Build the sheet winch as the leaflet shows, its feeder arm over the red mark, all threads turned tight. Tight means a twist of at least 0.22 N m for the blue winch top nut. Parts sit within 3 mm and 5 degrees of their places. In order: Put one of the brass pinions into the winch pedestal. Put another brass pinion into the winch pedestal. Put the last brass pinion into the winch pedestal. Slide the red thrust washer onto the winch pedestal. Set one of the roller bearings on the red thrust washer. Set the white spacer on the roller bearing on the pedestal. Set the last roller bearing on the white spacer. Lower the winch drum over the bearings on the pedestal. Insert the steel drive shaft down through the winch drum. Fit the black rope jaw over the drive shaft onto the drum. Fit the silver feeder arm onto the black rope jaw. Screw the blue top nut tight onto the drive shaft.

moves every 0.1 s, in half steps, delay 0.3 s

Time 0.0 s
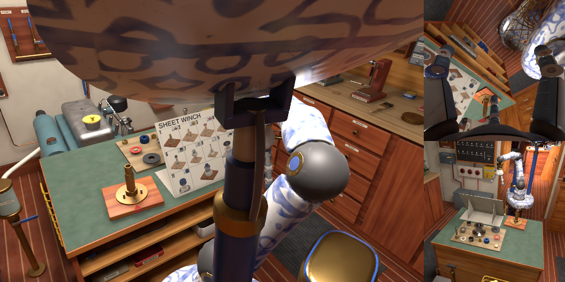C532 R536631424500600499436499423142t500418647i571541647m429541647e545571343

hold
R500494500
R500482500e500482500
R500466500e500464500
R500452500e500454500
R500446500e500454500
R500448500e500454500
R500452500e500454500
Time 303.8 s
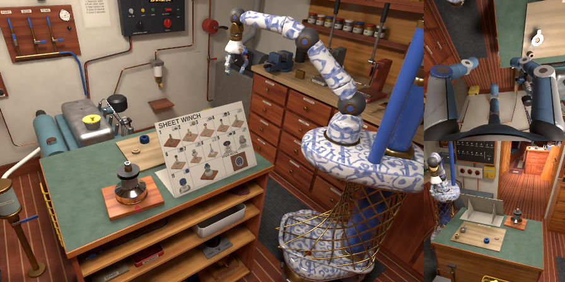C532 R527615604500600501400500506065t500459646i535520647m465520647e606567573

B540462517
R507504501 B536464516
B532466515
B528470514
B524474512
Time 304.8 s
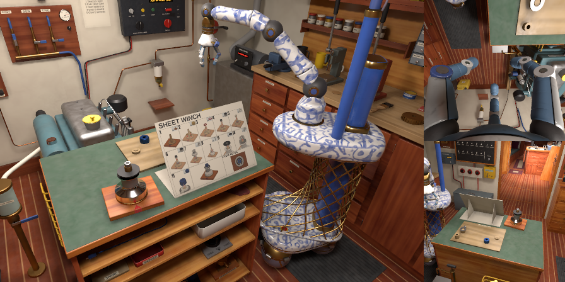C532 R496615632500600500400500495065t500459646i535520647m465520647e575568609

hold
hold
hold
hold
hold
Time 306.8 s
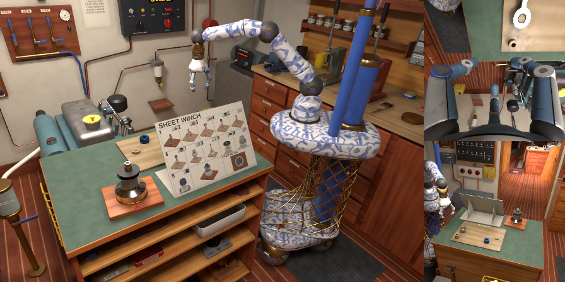C532 R485643607500600501400500494065t500459646i535520647m465520647e569567601

R488584430499500501500
R488578436
R490574444
R494564457
R497550470
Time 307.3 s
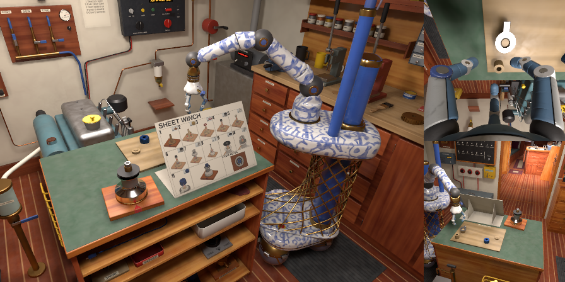C532 R481664587500600500400500494065t500459646i535520647m465520647e562575594

R499534484
R502524493
hold
hold
hold
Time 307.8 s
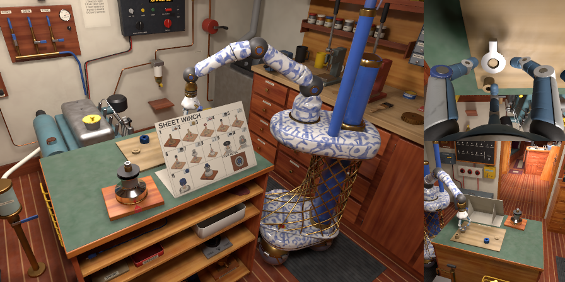C532 R479678578500600500400500494065t500459646i535520647m465520647e556582588

hold
hold
R503500506
hold
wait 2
R508508503
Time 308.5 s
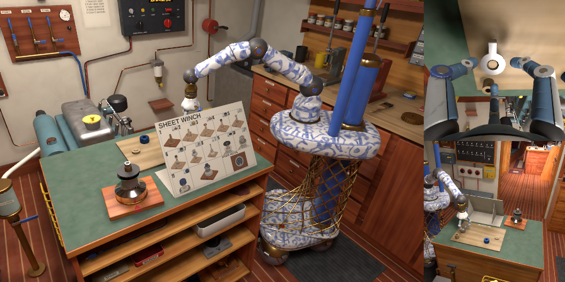C532 R479678578500600500400500494065t500459646i535520647m465520647e556583588

R510516505
R508528506
R506536503
R504532502
R504522502
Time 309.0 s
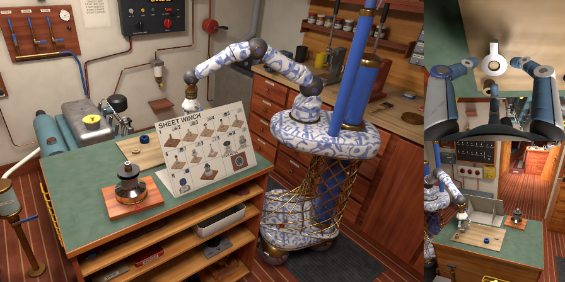C532 R479680579500600500400500494065t500459646i535520647m465520647e556583589

hold
hold
Rt500502500i498498500m503498500
Rt500508500i493496500m508496500
Rt500512500i490494500m511494500
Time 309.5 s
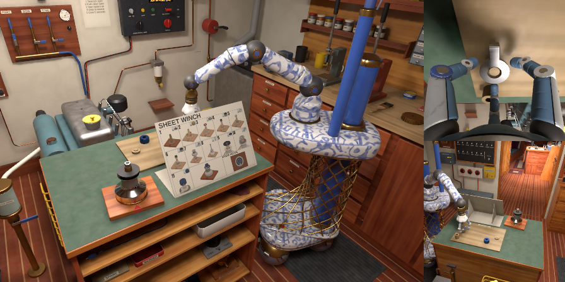C532 R479686579500600500400500494065t500459646i535520647m465520647e554586588

Rt500512500i490494500m511494500
Rt500501500i499499500m502499499
Rt500504498i492495497m508495496
Rt500509496i485492494m515491493
R504502502t500514495i482490492m518489492
Ri482491493m517490493
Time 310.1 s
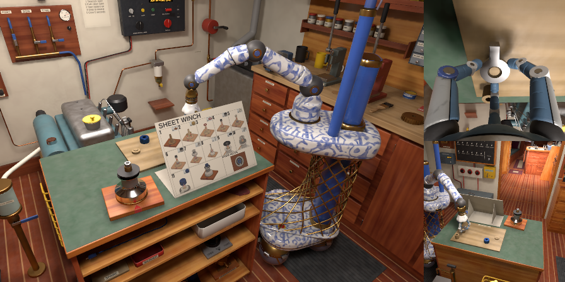C532 R479686579500600500400500494053t500467647i530517648m471518648e555586588

Rt500513496
Ri483491494m517491494
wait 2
R504492502
R506480503
R507466507
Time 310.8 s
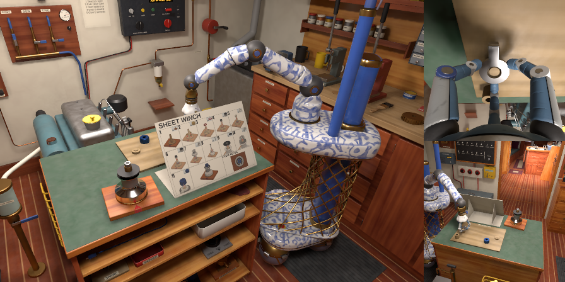C532 R479686579500600500400500494051t500467646i529516646m472516646e554586588

R508454512
R513438523499500499500
R520424534
R525412545
R529406550
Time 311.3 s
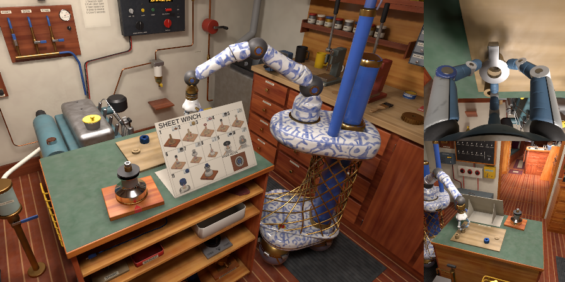C532 R480680580500600500400500494051t500467646i529516646m472516646e557582589

R528404552
R528406552500500500500
R528406555
R528406555
R530406557
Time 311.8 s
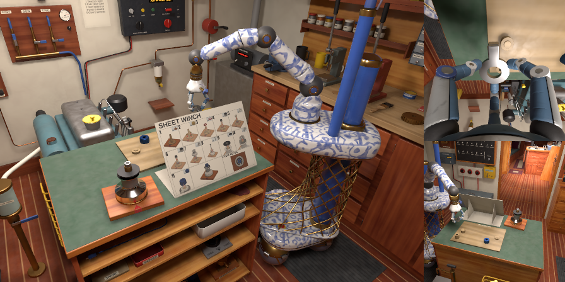C532 R485657590500600500400500494051t500467646i529516646m472516646e566570594

R530408554
R528414552
R526424547
R521440538
R517454531
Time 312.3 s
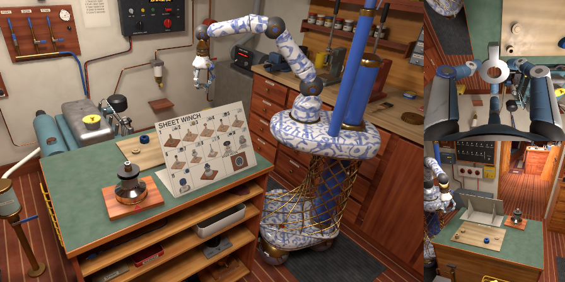C532 R491635602499600500400499494051t500467646i529516646m472516646e576562599

R513470521
R511482515
R507492507
hold
hold
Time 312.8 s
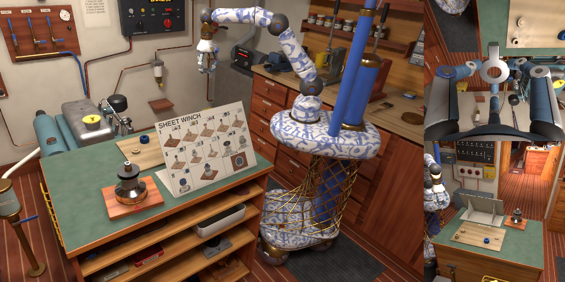C532 R496617612500600500400500494051t500467646i529516646m472516646e579559602

hold
hold
hold
R506504503
hold
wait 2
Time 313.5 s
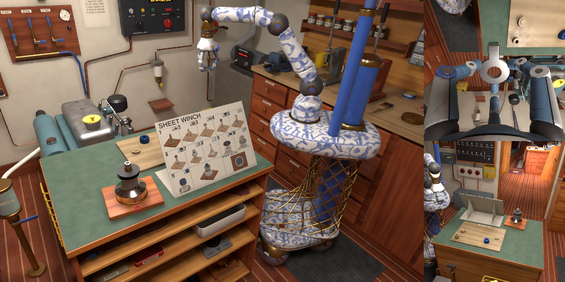C532 R496616613500600500400500494051t500467646i529516646m472516646e579559602

B499501500
R504502502 B497505500
B494510500
Rm516490495 B490515500
B487520500
B483524500
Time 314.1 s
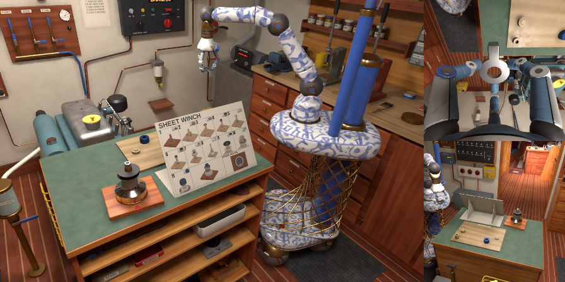C532 R496616613500600500400500494051t500467646i529516646m472516646e580559602

B481528500
B480533499
B479536499
B478538500
B476539500
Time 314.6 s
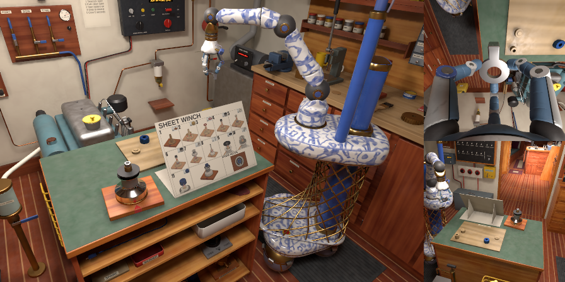C532 R502616601500600500400500494051t500467646i529516646m471516647e586558590

B475539500
B474539500
B475538500
B476537500
B477534500
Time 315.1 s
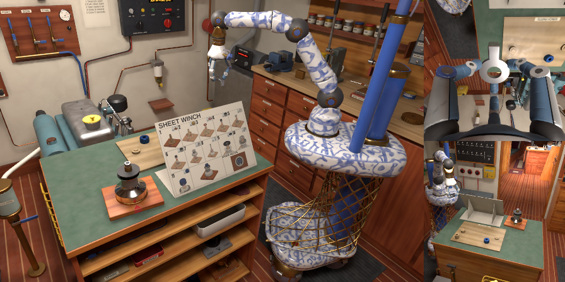C532 R510616579500600500400500494051t500467646i529516646m471516647e595558569

Rm517491494 B479531500
B481527500
B484524500
B487519500
B490515500
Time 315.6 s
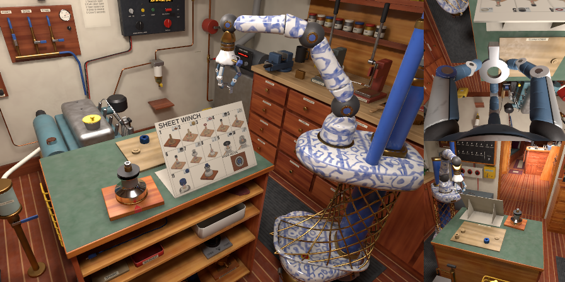C532 R519616559500600500400500494051t500467646i529516646m471516647e604558549

B493509500
B497504500
B500505500
B502511500
B504521500
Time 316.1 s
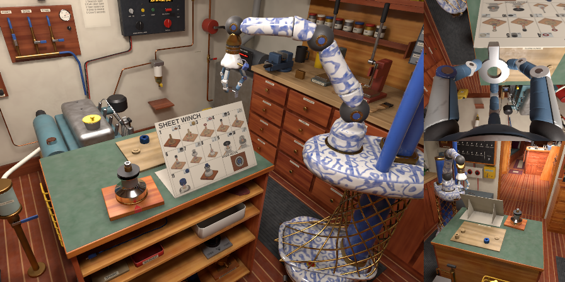C532 R524616548500600500400500494051t500467646i529516646m471516647e608558538

B505530500
B507537500
B508544500
B508549500
B509553499
